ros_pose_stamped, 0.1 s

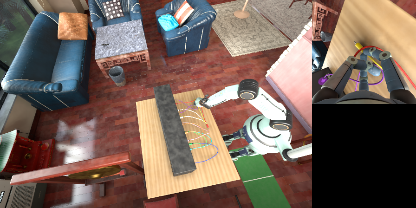R 451 -368 20, 13 -58 -80, -18 78 -60, 13, tips 0 28 102, 7 3 145, -7 3 145. Base. Camera 785 353 1254, 5 -51 -86, -99 6 -9
pose: {position: {x: 0.4512, y: -0.3675, z: 0.0200}, orientation: {x: -0.108, y: 0.943, z: -0.312, w: 0.032}}
gripper: {position: 0.0133}
thumb: {thumb_x: 0.0000, thumb_y: 0.0284, thumb_z: 0.1020}
index: {index_x: 0.0074, index_y: 0.0025, index_z: 0.1447}
middle: {middle_x: -0.0073, middle_y: 0.0028, middle_z: 0.1446}
base: {forward: 0.0000, left: 0.0000, turn_left: 0.000}

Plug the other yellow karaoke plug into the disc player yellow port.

pose: {position: {x: 0.4512, y: -0.3673, z: 0.0203}, orientation: {x: -0.108, y: 0.943, z: -0.312, w: 0.032}}
gripper: {position: 0.0000}
index: {index_x: -0.0041, index_y: -0.0010, index_z: 0.1397}
middle: {middle_x: 0.0032, middle_y: -0.0006, middle_z: 0.1406}
